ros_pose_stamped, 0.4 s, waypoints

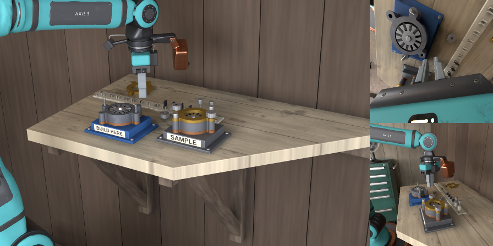R 444 -163 92, -1 0 -100, 88 48 -1, 15. Camera -925 -918 712, 83 38 -42, 41 -91 -2
pose: {position: {x: 0.4436, y: -0.1626, z: 0.0920}, orientation: {x: -0.510, y: -0.860, z: 0.003, w: 0.002}}
gripper: {position: 0.0147}

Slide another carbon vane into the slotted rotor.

pose: {position: {x: 0.5191, y: -0.1761, z: 0.0721}, orientation: {x: -0.173, y: -0.985, z: 0.001, w: 0.002}}
